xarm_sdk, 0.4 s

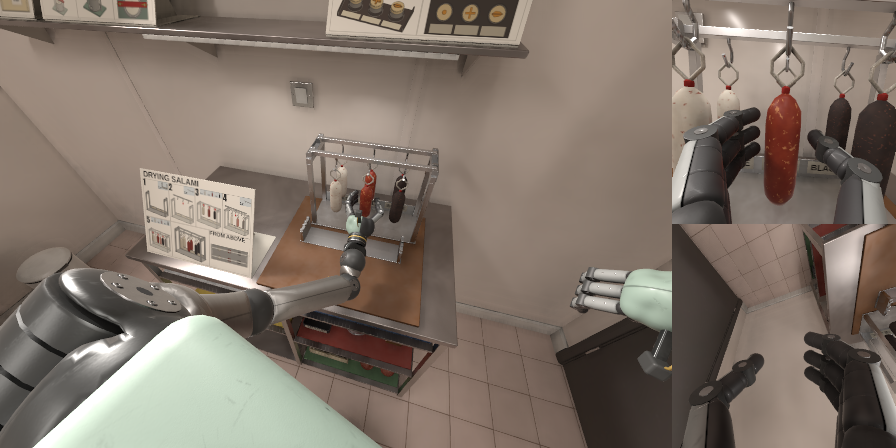R 526 -234 1197, 49 -1 -87, 1 100 -1, 45, tips 0 -32 145, 23 31 146, 0 31 147, -23 31 146. L 737 315 1016, 92 32 22, 33 -94 -1, 55, tips 0 37 145, 23 -35 147, 0 -36 147, -23 -35 147. Base. Camera 123 43 1588, 58 38 -72, 54 -84 0
right.set_servo_cartesian([526.0, -234.0, 1196.9, -179.6, 29.4, 179.7])
right.set_gripper_position(306)
right.move_thumb(0.0, -32.4, 144.5)
right.move_index(23.0, 31.4, 146.4)
right.move_middle(0.0, 30.7, 146.7)
right.move_ring(-23.0, 31.1, 146.4)
left.set_servo_cartesian([736.6, 314.9, 1015.6, -1.7, -77.3, -159.2])
left.set_gripper_position(368)
left.move_thumb(0.0, 36.7, 144.8)
left.move_index(23.0, -35.1, 146.6)
left.move_middle(0.0, -35.6, 146.8)
left.move_ring(-23.0, -35.2, 146.8)
base.move(0.0, 0.0, 0.0)

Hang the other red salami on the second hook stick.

right.set_servo_cartesian([525.8, -233.7, 1197.2, -179.5, 29.4, 179.8])
right.set_gripper_position(309)
right.move_thumb(0.0, -32.4, 144.4)
right.move_index(23.0, 31.0, 146.3)
right.move_middle(0.0, 31.0, 146.4)
right.move_ring(-23.0, 31.3, 146.2)
left.set_servo_cartesian([686.2, 299.5, 1028.5, -4.4, -80.5, -156.6])
left.set_gripper_position(379)
left.move_thumb(0.0, 37.5, 144.8)
left.move_index(23.0, -35.9, 146.7)
left.move_middle(0.0, -36.7, 146.9)
left.move_ring(-23.0, -36.4, 146.8)
base.move(-0.1, -0.1, 0.0)
